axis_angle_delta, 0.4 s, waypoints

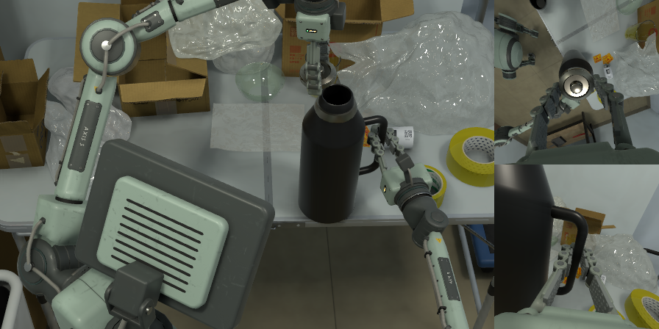R 746 83 170, 50 87 0, 87 -50 0, 11. L 628 154 372, 9 -3 -100, 85 52 6, 63. Camera -211 -504 1356, 46 46 -76, 70 -72 -1

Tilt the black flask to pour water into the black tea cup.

right position: -0.2 0.0 0.3; rotation: -0.72 -0.69 -0.04 1.1; gripper: 0.0
left position: -5.4 6.7 -2.3; rotation: -0.15 -0.72 -0.67 17.5; gripper: 5.0
